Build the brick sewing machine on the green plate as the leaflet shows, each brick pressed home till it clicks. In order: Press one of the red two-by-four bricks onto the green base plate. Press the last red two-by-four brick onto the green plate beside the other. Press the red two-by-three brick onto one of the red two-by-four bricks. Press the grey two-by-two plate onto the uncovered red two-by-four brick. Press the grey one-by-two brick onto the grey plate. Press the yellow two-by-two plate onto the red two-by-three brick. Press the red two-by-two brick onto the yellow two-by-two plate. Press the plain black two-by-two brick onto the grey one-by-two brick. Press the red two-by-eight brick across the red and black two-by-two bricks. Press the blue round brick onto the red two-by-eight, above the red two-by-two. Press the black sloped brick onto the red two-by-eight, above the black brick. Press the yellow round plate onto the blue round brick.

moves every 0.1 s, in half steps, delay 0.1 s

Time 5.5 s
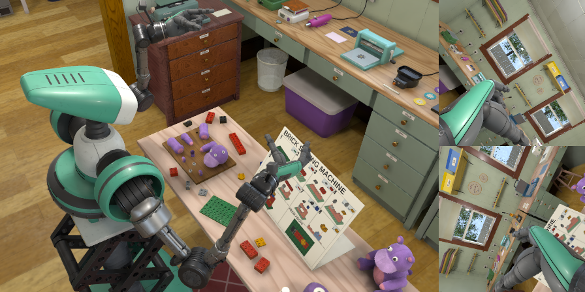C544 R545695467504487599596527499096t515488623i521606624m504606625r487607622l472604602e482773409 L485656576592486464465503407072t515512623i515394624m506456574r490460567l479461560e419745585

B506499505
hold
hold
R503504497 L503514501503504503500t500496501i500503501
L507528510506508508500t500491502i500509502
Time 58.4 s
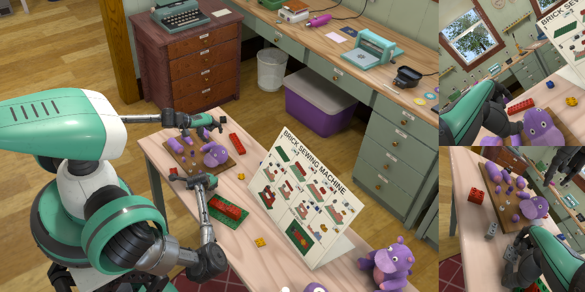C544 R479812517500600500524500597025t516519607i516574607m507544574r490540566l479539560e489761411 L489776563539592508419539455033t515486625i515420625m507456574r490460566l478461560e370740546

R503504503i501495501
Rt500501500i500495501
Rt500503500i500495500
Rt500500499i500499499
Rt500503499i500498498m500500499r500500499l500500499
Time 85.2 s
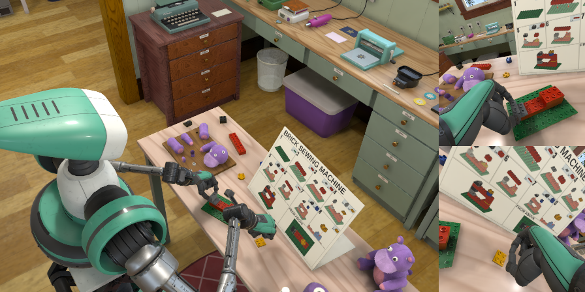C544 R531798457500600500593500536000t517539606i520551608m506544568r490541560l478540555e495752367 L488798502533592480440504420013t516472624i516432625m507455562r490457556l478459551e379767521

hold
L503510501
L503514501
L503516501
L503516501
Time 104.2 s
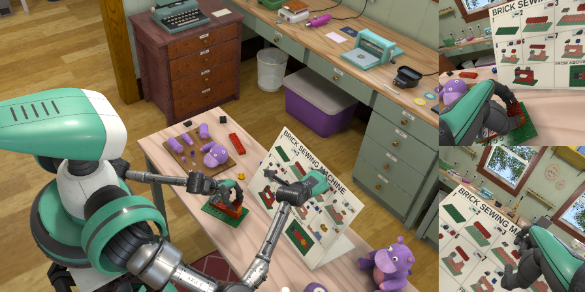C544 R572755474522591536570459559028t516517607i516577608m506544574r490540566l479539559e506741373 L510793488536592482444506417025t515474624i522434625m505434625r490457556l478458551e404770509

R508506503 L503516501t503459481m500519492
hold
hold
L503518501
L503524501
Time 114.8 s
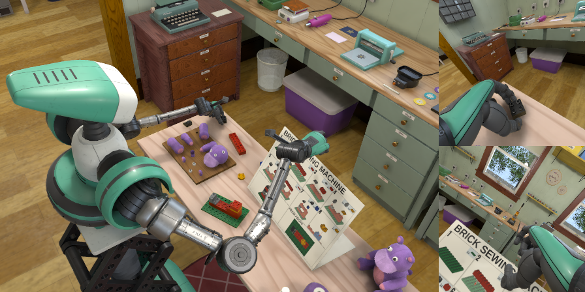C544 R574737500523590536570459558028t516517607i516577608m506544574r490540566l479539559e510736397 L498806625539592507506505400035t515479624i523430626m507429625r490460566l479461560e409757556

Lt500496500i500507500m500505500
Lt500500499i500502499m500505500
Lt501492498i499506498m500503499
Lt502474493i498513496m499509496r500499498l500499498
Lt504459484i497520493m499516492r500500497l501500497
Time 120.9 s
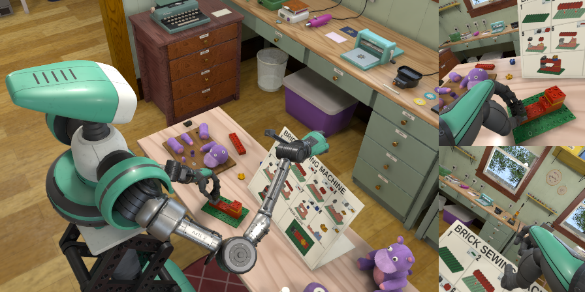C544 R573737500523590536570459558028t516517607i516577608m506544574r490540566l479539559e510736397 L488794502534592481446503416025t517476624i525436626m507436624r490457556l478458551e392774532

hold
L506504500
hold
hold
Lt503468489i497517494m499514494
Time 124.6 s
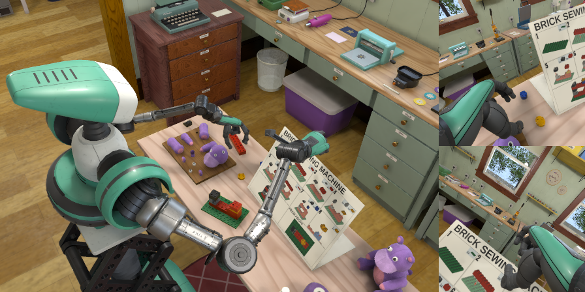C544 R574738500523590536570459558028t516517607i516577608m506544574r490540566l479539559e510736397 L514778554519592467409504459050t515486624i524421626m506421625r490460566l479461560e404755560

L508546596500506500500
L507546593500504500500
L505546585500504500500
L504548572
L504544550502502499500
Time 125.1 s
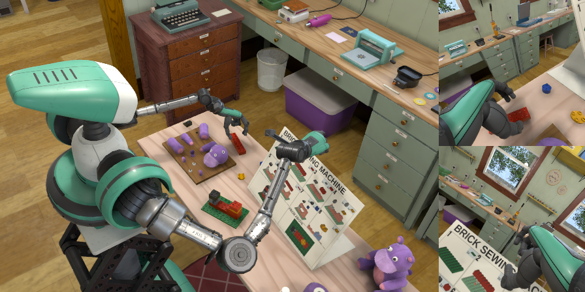C544 R574737500523590536570459558028t516517607i516577608m506544574r490540566l479539559e510736397 L515788579517592465407504465050t515486624i524421626m506421625r490460566l479461560e406751563

L504540531
L504526516
hold
hold
hold
hold
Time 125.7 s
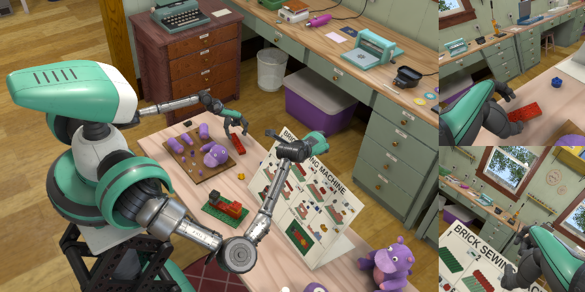C544 R574737500523590536570459558028t516517607i516577608m506544574r490540566l479539559e510736397 L515795584517592465406505465050t515486624i524421626m506421625r490460566l479461560e409750563

L504518500
L504532500500502500500
L504544500
L503546503
L503542501
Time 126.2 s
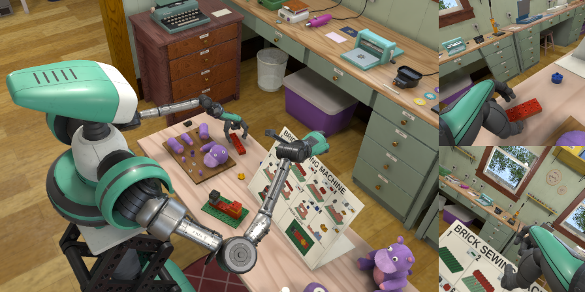C544 R574737500523590536570459558028t516517607i516577608m506544574r490540566l479539559e510736397 L515801585517592465406505466050t515486624i524421626m506421625r490460566l479461560e410751561

L504532498
L504520500
hold
hold
hold
Lt500495500i500505500m500505500
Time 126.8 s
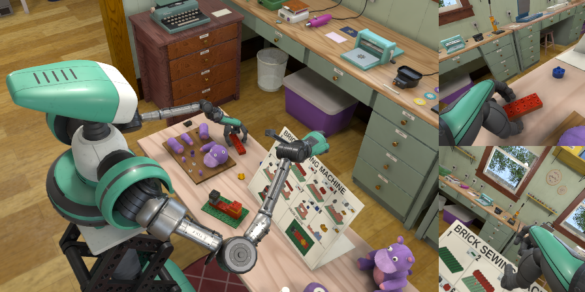C544 R574737500523590536570459558028t516517607i516577608m506544574r490540566l479539559e510736397 L515806585517592465406505466050t515486624i524421626m506421625r490460566l479461560e411752560

hold
Lt500495500i500506500m500504500
Lt500496500i500506499m500504500
Li500506499m500504500
Lt500497500i500505500m500504500
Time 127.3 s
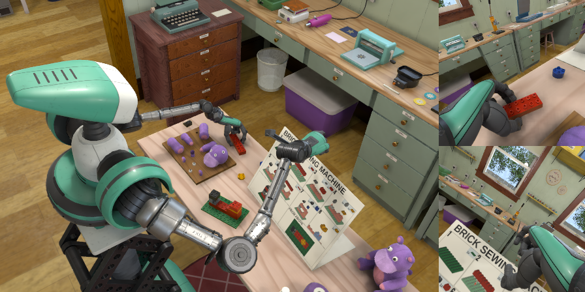C544 R574737500523590536570459558028t516517607i516577608m506544574r490540566l479539559e510736397 L515806585517592465406505466036t515479624i524429625m506428625r490460566l479461560e411752560

Lt499496500m500504500
Li500504500m500504500
Lt500501500i500502500m500504500
Li499500500m500505500
Lt501491498i499504499m500503499l500500499
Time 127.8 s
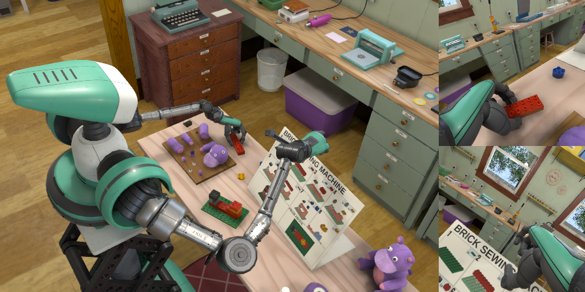C544 R574737500523590536570459558028t516517607i516577608m506544574r490540566l479539559e510736397 L515806585517592465406505466030t515478624i524433625m506433625r490460566l479461560e411752560

Lt502472492i499512496m500509496r500500498l500500498
Lt504459483i498519493m499516492r500500497l501500497
Lt505457481i497521492m499519491r500500497
Li497522492m499520491r500500497l501499497
Lr500500497
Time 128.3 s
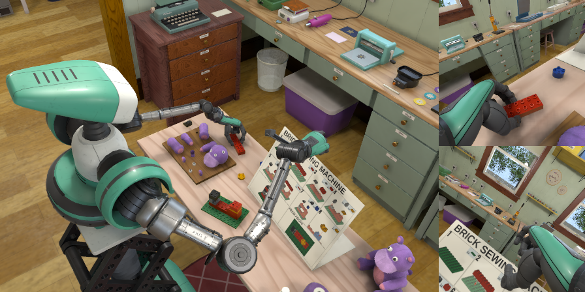C544 R574737500523590536570459558028t516517607i516577608m506544574r490540566l479539559e510736397 L515806585517592465406505466025t515474624i523434625m505434625r490460563l479461557e411752560

Lr500500497l500500498
Lr500500497l500500498
hold
L504496500r500499497l500499498
L504480498
L504458498
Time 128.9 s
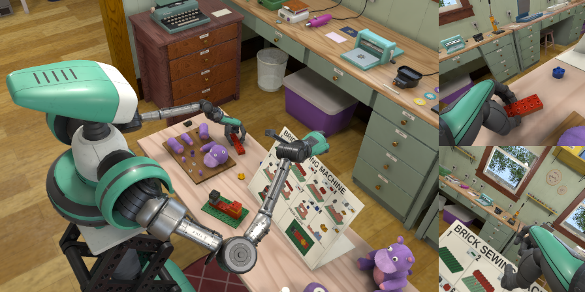C544 R574737500523590536570459558028t516517607i516577608m506544574r490540566l479539559e510736397 L515805585517592465406505466025t515474624i524434625m505434625r490460558l479460553e411752560

L504440494500498500500r499499499l500499499
L503424488498494501500
L500414478498492501500
L497422458500488500500t505458481r500498499l500499499
L492446430500484500500
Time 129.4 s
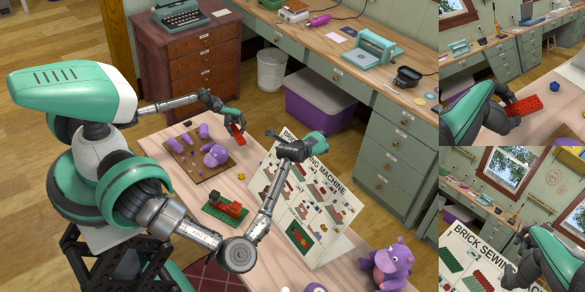C544 R574737500523590536570459558028t516517607i516577608m506544574r490540566l479539559e510736397 L514787582519592466407505463025t515474624i524434625m505434625r490458556l478459551e406750564

L488472410498482501500
L488490399497482499500e441522494
L489502396498482501500
L487506397498482501500
L487504397498482501500
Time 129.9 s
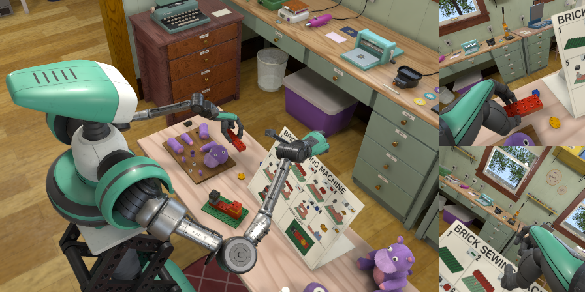C544 R574737500523590536570459558028t516517607i516577608m506544574r490540566l479539559e510735397 L510779559524592470415505448025t515474624i524434625m505434625r490457556l478458551e399755561

L486504395498482501500
L489504396498482501500
L487504397498482501500
L487504397500482500500
L486504395501482502500
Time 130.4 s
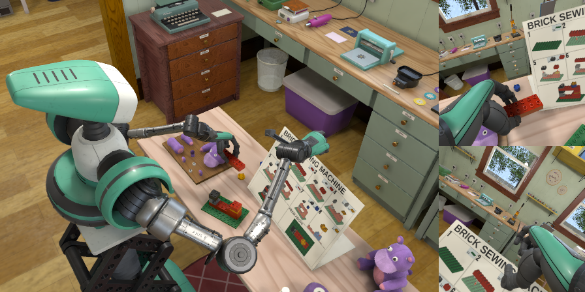C544 R574737500523590536570459558028t516517607i516577608m506544574r490540566l479539559e510735397 L506779531529592474425505434025t515474624i524434625m505434625r490457556l478458551e400765549

L489504396499482503500e497526456
L490504398498480501500e498522455
L488508405500480500500
L491510417500482500500
L494516435498486501500
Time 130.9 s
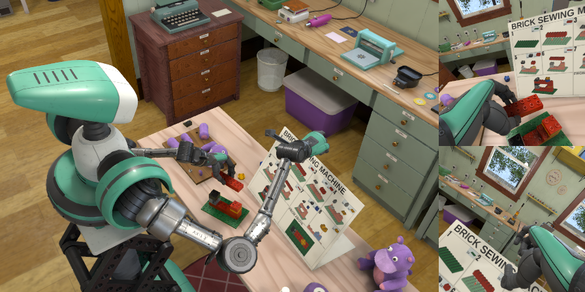C544 R574737500523590536570459558028t516517607i516577608m506544574r490540566l479539559e510736397 L501779504534592479438505421025t515474624i524434625m505434625r490457556l478458551e406771533

L497524458499490503500
L501524478501494502500
hold
L504506498
hold
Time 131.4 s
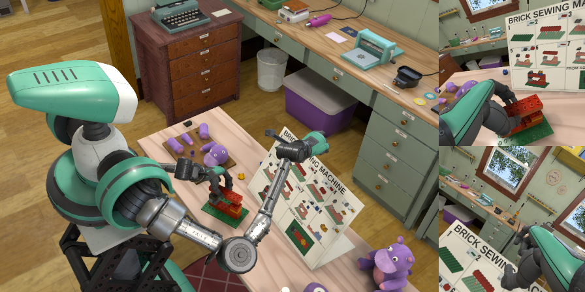C544 R574737500523590536570459558028t516517607i516577608m506544574r490540566l479539559e510736397 L500783494535592482445505416025t515474624i524434625m505434625r490457556l478458551e407773524

L504504498
Lt504458481i497523491
hold
L504504498500498500500
hold
hold
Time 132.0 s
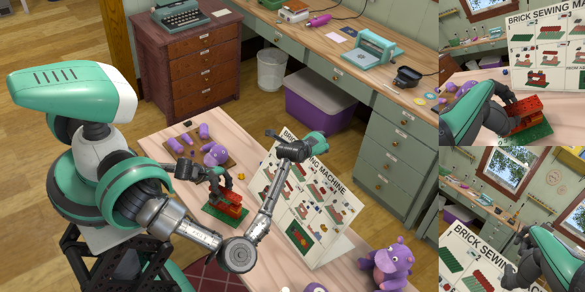C544 R574737500523590536570459558028t516517607i516577608m506544574r490540566l479539559e510736397 L500783494535592482445505417025t514475624i524435625m505434625r490457556l478458551e407773524

hold
L506512498499500503500
L506520498497500503500
L504522498
L504522498
L504518498
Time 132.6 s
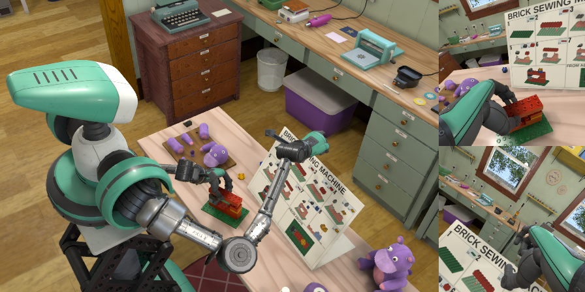C544 R574738500523590536570459558028t516517607i516577608m506544574r490540566l479539559e510736397 L500785494534592481446503416025t514475624i524435625m505434625r490457556l478458551e407773524

L504514498
L504510500
hold
hold
L505502502
hold
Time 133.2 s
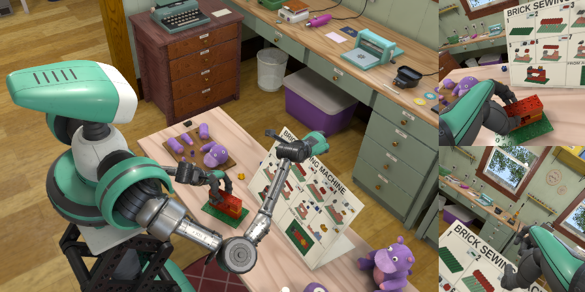C544 R574737500523590536570459558028t516517607i516577608m506544574r490540566l479539559e510736397 L500787494534592481446503416025t514475624i524435625m505434625r490457556l478458551e406773524

L505506502497500499500
L504512500e471502525
L504510498500500500500e473502524
hold
hold
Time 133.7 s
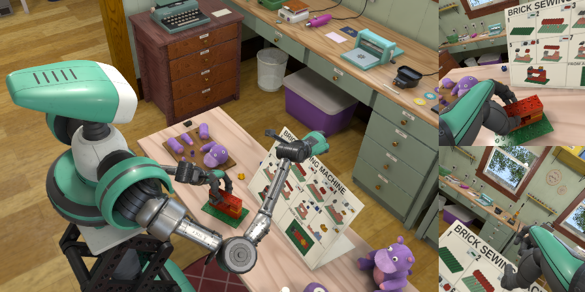C544 R573737500523590536570459558028t516517607i516577608m506544574r490540566l479539559e510736397 L500787494535592481446503416025t514474624i524435625m505434625r490457556l478458551e406773525

L504514500
L504518500
L504520498
L504524498
L504528498
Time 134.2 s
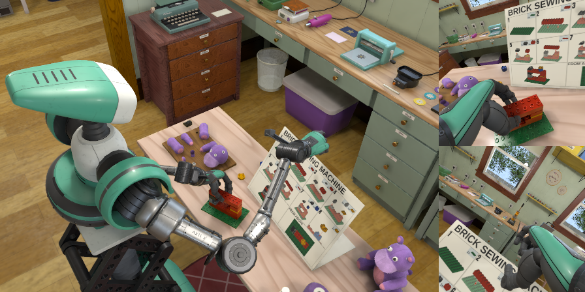C544 R573737500523590536570459558028t516517607i516577608m506544574r490540566l479539559e510736397 L500788494535592481446503416025t514475624i524435625m505434625r490457556l478458551e405773525

L504530498t506458480i497521492
L504534498
L504534498
L504536500
L504540500
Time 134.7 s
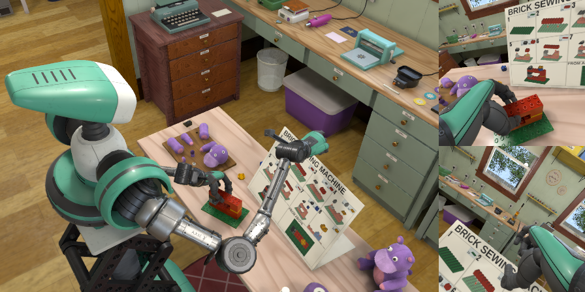C544 R573737500523590536570459558028t516517607i516577608m506544574r490540566l479539559e510736397 L500789494536591481445504416025t515474624i524434625m505434624r490457556l478458551e405773525

hold
hold
L508504499500500500500
hold
hold
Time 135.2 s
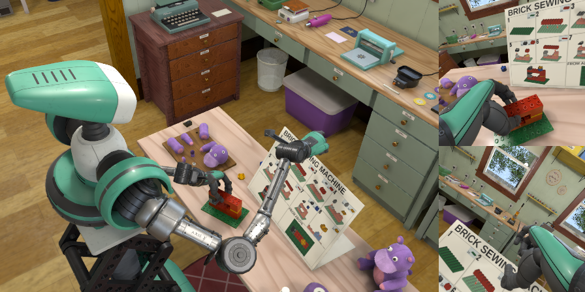C544 R573738500523590536570459558028t516517607i516577608m506544574r490540566l479539559e510736397 L500788494537591480445504417025t515474624i523434625m505434625r490457556l478458551e404773526

hold
hold
L504502498
hold
hold
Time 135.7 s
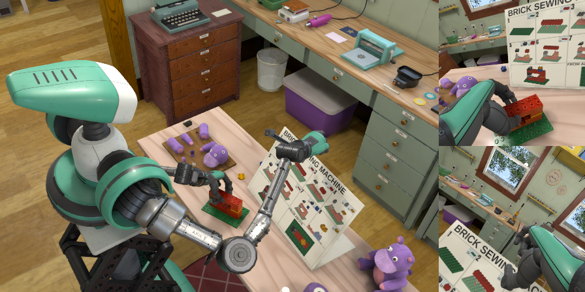C544 R574737500523590536570459558028t516517607i516577608m506544574r490540566l479539559e510736397 L500788494537591480445504416025t515474624i523434625m505434625r490457556l478458551e404773525

hold
hold
Lt502475492i499513496m501511496
Lt500498500i500501500m500501500
Lt500501500i500499500m500499500
Lt500501500i500498500m499499500
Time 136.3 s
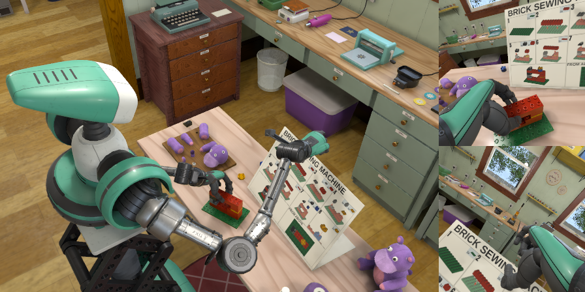C544 R574737500523590536570459558028t516517607i516577608m506544574r490540566l479539559e510736397 L500788494537591480445504416028t515476624i524434625m505433625r490457556l478458551e404773525

Lt500501500i500498500m499498500
Lt500501500i500498500m500498500
Lt500507500i500493500m500492500r500501502l500501501
Lt500509500i500489500m501489500r500502506l501502505
Lt500507500i500492500m501492500r500501504l501502504
Lt500503500i500496500m501496500r500503504l501501505
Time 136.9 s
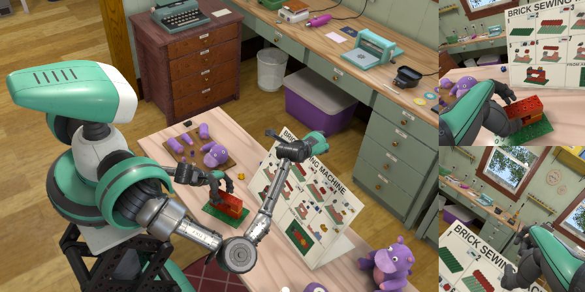C544 R574737500523590536570459558028t516517607i516577608m506544574r490540566l479539559e510736397 L500788494537591480445504416044t515483624i524425626m505425625r490458558l478459552e404773525

Lr500502504l500501504
Ll500501504
L504510498r500500502l500500502
L502520499500500504500r500500502l501500501
L502518499500500506500
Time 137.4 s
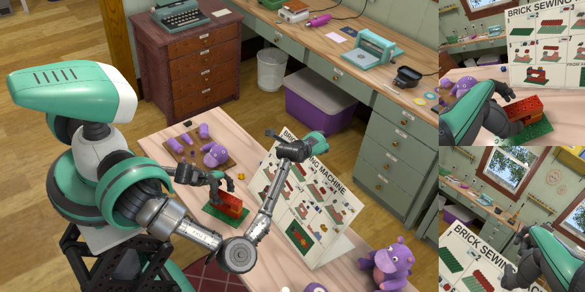C544 R574737500523590536570459558028t516517607i516577608m506544574r490540566l479539559e510736397 L500789494537591480445504416050t515486624i524421625m506421625r490460564l478461559e404773525

L504502500r500499501
L504484500
L505472502
L507468512
L511468532500502500500
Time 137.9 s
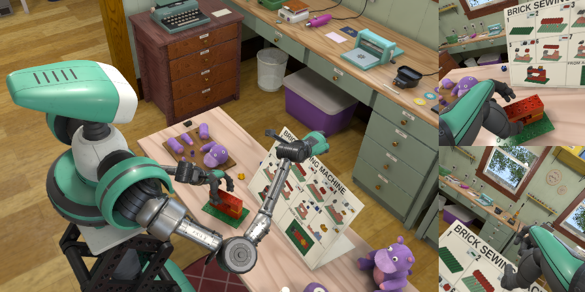C544 R574737500523590536570459558028t516517607i516577608m506544574r490540566l479539559e510736397 L500787495534592481445503416050t515486624i524421625m506421625r490460566l479461559e405773525

L516478558501506502500
L523494581501510502500t500499500e464490569
L535506594500514500500e464486578
L549506595500520500500
L559506588500524500500
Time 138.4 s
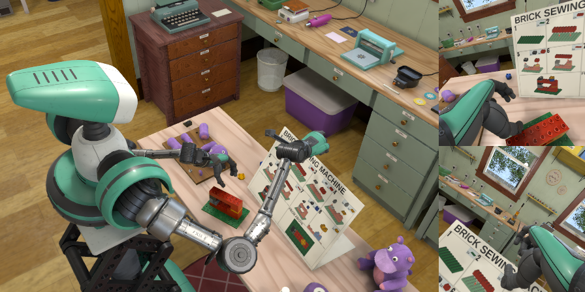C544 R574737500523590536570459558028t516517607i516577608m506544574r490540566l479539559e510736397 L504782511532592478439503421050t515486624i524421625m506421625r490460566l479461559e406770535

L566506585502524499500
L570510583502524499500
L572518578500524500500
L576528572500522500500
L580536566500518500500
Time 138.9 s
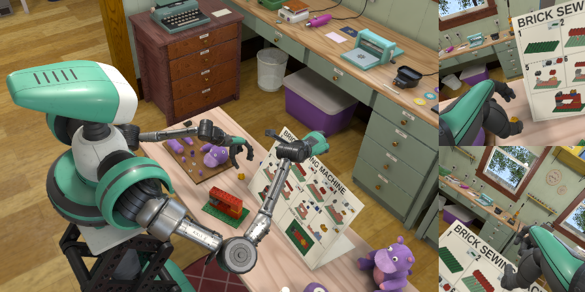C544 R574737500523590536570459558028t516517607i516577608m506544574r490540566l479539559e510736397 L518783531527592473424503435050t515486624i524421625m506421625r490460566l479461559e411763547

L578540561502516499500
L573542554502516499500
L560542544500512500500
L544544532500508500500
L527538519502504499500
